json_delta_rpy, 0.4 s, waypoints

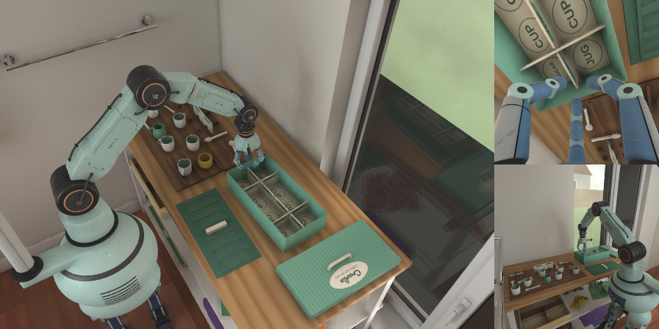R -46 -588 130, -5 -3 -100, 80 60 -6, 32, tips 0 -24 146, 21 12 147, -21 12 146. Base. Camera -956 -32 1274, 58 -35 -73, -52 -85 0

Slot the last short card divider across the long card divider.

{"arm": {"position": {"x": 141.5, "y": -2.3, "z": -6.7}, "rotation": {"roll": 0.4, "pitch": -0.9, "yaw": 20.2}, "thumb": {"thumb_x": 0.0, "thumb_y": -0.2, "thumb_z": 0.1}, "index": {"index_x": -0.1, "index_y": 0.0, "index_z": 0.0}, "middle": {"middle_x": -0.3, "middle_y": 0.2, "middle_z": -0.1}}}
